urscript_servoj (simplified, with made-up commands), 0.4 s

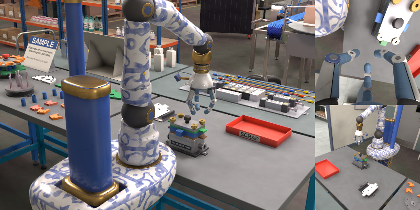R joints -2 -7 -14 131 -2 57 3, 337 -63 219, 0 0 -100, 97 -23 0, 37, tips 0 -29 147, 22 13 146, -22 13 146. Torso joints 579. Base. Camera -877 -813 784, 73 57 -36, 62 -79 1
servoj([-0.0356, -0.1286, -0.2397, 2.2778, -0.0389, 0.9900, 0.0494])
rq_move(188)
set_thumb([0.000, -0.029, 0.147])
set_index([0.022, 0.013, 0.146])
set_middle([-0.022, 0.013, 0.146])
set_torso([0.579])
set_base([0.000, 0.000, 0.0000])

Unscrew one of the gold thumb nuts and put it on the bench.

servoj([-0.0020, -0.0751, -0.1488, 2.2752, -0.0110, 0.9400, 0.8740])
rq_move(213)
set_thumb([0.000, -0.025, 0.147])
set_index([0.022, 0.013, 0.147])
set_middle([-0.022, 0.012, 0.147])
set_base([0.000, 0.000, -0.0001])
